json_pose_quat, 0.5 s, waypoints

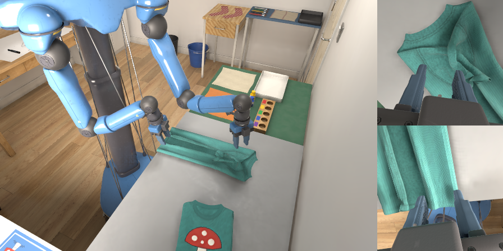R 308 86 92, 12 21 -97, 48 -87 -12, 41. L 574 332 122, 14 3 -99, -29 -96 -7, 41. Base. Camera 1033 -341 958, -57 45 -68, 62 79 1
{"right": {"position": [0.308, 0.086, 0.092], "rotation": [0.086, -0.963, -0.241, -0.086], "gripper": 0.041}, "left": {"position": [0.574, 0.332, 0.122], "rotation": [0.024, -0.987, 0.148, -0.065], "gripper": 0.041}, "base": [0.000, 0.000, 0.000]}

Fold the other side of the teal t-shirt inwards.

{"right": {"position": [0.308, 0.087, 0.092]}, "left": {"position": [0.560, 0.304, 0.115], "rotation": [0.014, -0.999, 0.008, -0.050]}}
